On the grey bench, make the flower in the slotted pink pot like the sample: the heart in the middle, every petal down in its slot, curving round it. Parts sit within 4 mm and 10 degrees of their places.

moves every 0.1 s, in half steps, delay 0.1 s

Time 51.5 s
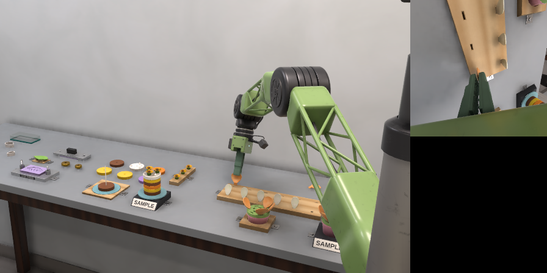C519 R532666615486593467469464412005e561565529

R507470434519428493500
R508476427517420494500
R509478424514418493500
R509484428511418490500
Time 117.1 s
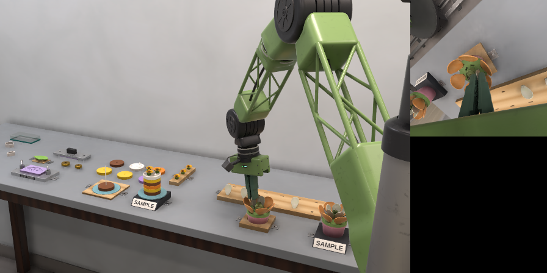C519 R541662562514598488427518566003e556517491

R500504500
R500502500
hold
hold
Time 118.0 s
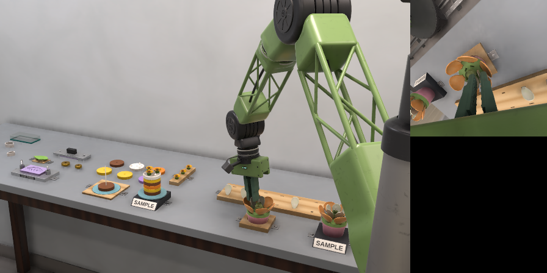C519 R542663562514598488427518566010e556518492

R498492501
R497486504500500500504
R496478506500504500500
R493472513503510501500
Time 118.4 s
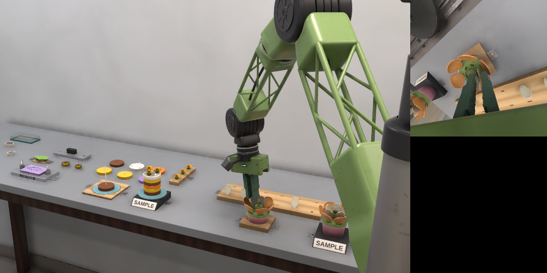C519 R541661562514598488427518566014e556517491

R487476531503526501500
R479486551503544501500
R473498567502560504500
R469500576502570504500
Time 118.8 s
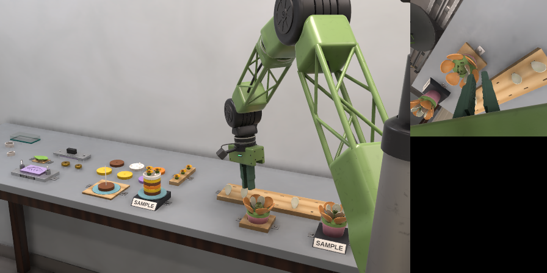C519 R538656571510599487446517582014e556519493

R468508583499576503500
R466514584496576502500
R470516578495572503500
R472520568495564503500
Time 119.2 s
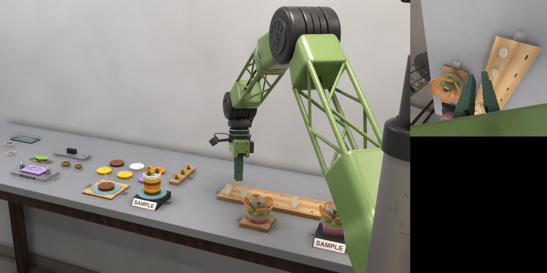C519 R530658589500598482498518598014e556531504

R474524556495552503500
R479526542494542501500
R487528527494528501500
R491524513496516500500
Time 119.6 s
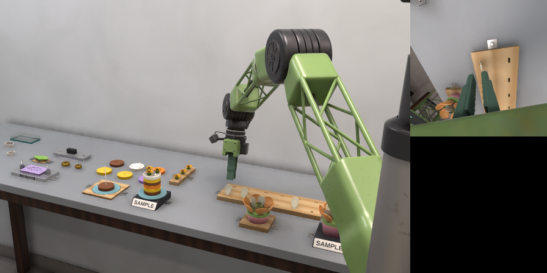C519 R526663600492597479534523591014e555543515

R496514504
hold
R500500500501500502500
hold
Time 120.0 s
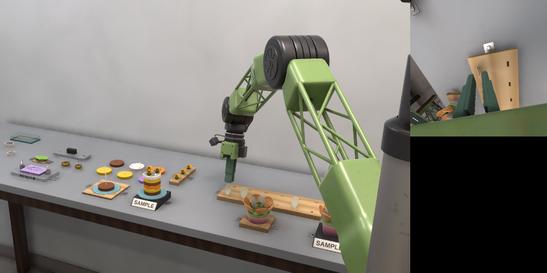C519 R525666601491597478538524589014e555547517

hold
R499506498498500501500
R500516496
R500520496
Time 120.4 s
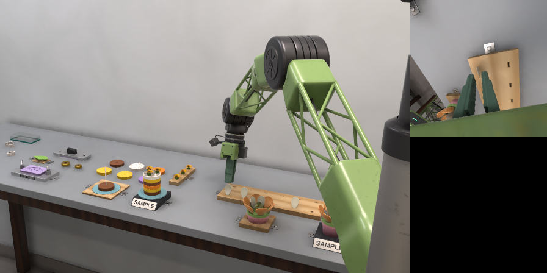C519 R525667601490597477538525589014e555548518

R498516496
R499512498
R499510498500498500486
hold
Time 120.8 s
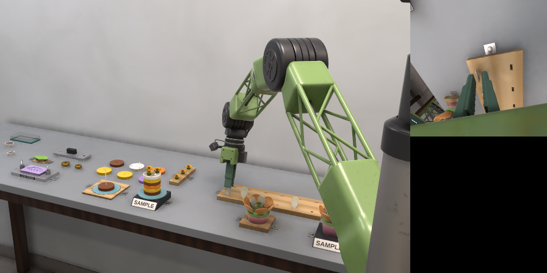C519 R524670600490597477538525589014e555549518

R500502500500500500500
hold
hold
hold
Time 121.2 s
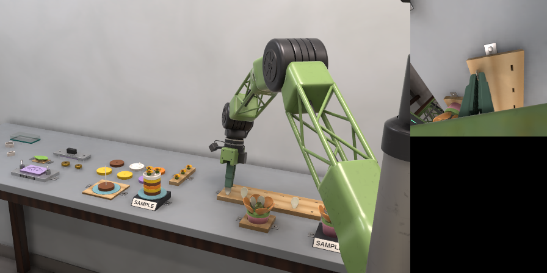C519 R524670600490597477538525589003e555549518

R500496500
R500482500
R502464499502504499500
R505448488505518497500
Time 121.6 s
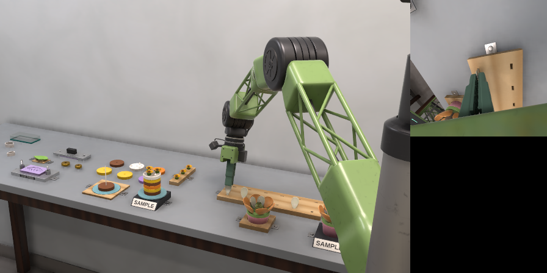C519 R524668600490597477538525589003e555548518

R512440478507536492500
R516442465508554489500
R519454459507568487500
R521462453507574487500
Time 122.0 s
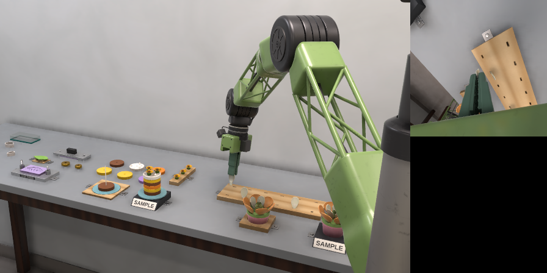C519 R527656594490599486566517573003e557535509

R523470452505576488500
R523476452504576491500
R523480452506576495500
R521484453507576496500
